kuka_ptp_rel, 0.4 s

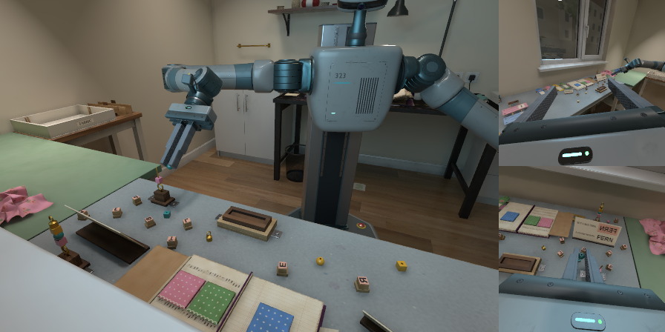R joints 95 97 -92 137 47 -69 -113, 520 -545 920, 73 -26 -63, -34 -94 0, 15. L joints 30 46 17 116 -66 74 -12, 541 299 1092, 42 -91 -7, -88 -42 22, 128. Torso joints 554. Base. Camera 1091 -286 1192, -89 -9 -44, -9 100 -3

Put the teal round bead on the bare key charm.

R: PTP_REL {A1 1.93, A2 5.69, A3 -1.22, A4 -2.22, A5 2.96, A6 4.15, A7 -7.15}
R: GRIP(9.5)
L: PTP_REL {A1 0.10, A2 0.02, A3 -0.08, A4 -0.06, A5 -0.01, A6 0.00, A7 0.03}
